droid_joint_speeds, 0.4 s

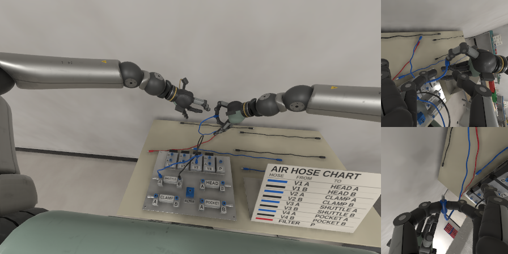R joints 114 50 -125 117 -21 1 -55, 578 -70 1123, 38 64 -67, -70 -27 -66, 5, tips 0 -13 128, 23 78 145, 0 9 130, -23 80 145. L joints 113 43 -118 112 -20 13 -119, 563 -5 1174, 21 -76 -62, -38 -64 66, 30, tips 0 25 145, 23 -102 129, 0 -23 147, -23 -103 129. Torso joints 830. Base. Head 6 49. Camera 133 7 1553, 65 7 -76, 10 -99 0

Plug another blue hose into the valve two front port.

[0.00, 0.01, 0.00, 0.01, 0.00, 0.00, 0.00, 1.00, 0.000, 0.000, 0.000, 0.000, 0.000, 0.000, 0.000, 0.000, 0.000, 0.000, 0.000, 0.000, -0.12, -0.16, 0.02, -0.09, 0.05, -0.11, -0.01, 0.76, 0.000, 0.000, 0.000, 0.000, 0.000, 0.000, 0.000, 0.000, 0.000, 0.000, 0.000, 0.000, 0.000, 0.000, 0.000, 0.000, 0.00, 0.00]
